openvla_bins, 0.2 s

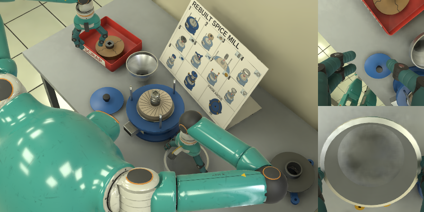R 91 183 1475, -1 57 82, -71 -58 40, 126, tips 0 -82 141, 12 81 143, -12 81 143. L -247 -227 1591, -1 56 83, 100 -5 5, 49, tips 0 34 145, 12 -32 147, -12 -32 146. Base. Camera 1382, 1 -57 -82

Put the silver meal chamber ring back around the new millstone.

129 109 100 127 128 128 255 128 128 128 128 128 128 128 128 128 128 128 128 128 128 128 99 128 128 128 128 128 128 128 128 128 128 128 128
